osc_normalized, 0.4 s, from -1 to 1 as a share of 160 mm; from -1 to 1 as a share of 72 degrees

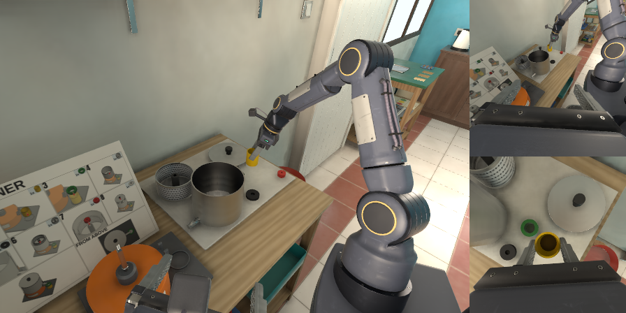R 429 -555 107, 40 4 -91, 10 -99 0, 47. L 363 103 369, 12 -88 -47, -99 -6 -14, 110. Base. Camera 303 266 689, 19 -79 -59, -96 -27 5

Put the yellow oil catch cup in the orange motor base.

[0.041, 0.044, 0.253, 0.001, 0.001, 0.021, 0.22, 0.000, 0.000, 0.000, 0.000, 0.000, 0.000, -1.00, 0.000, 0.000, 0.000]
